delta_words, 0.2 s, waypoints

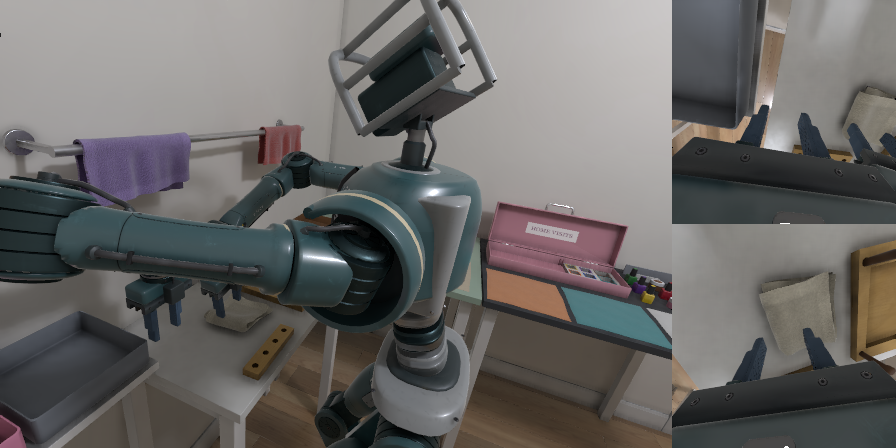R -217 508 700, 2 98 22, 37 -21 91, 52. L -301 469 551, 0 100 1, 38 -1 93, 42. Base. Camera 586, 4 36 93, 99 -10 0

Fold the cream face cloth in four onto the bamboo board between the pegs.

R left 4 down 20 away 5 tipaway 0 close 1 L right 0 B500500500
